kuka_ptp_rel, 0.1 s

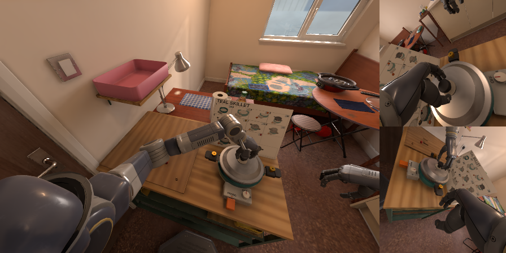R joints 80 64 -60 78 92 -96 -65, 432 -426 193, 0 1 -100, 53 85 1, 39, tips 15 20 124, 24 74 126, 6 74 125, -10 40 66, -21 38 60. L joints 1 60 -61 71 55 -67 -8, 517 -127 143, 1 1 -100, -43 90 0, 45, tips 15 -17 124, 24 -77 125, 7 -77 125, -10 -41 63, -22 -40 56. Torso joints 609. Base. Camera 112 22 674, 69 21 -69, 30 -96 0

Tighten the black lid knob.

R: GRIP(39.1)
L: PTP_REL {A1 -1.95, A2 -0.47, A3 -0.49, A4 1.54, A5 -8.50, A6 -3.32, A7 13.51}
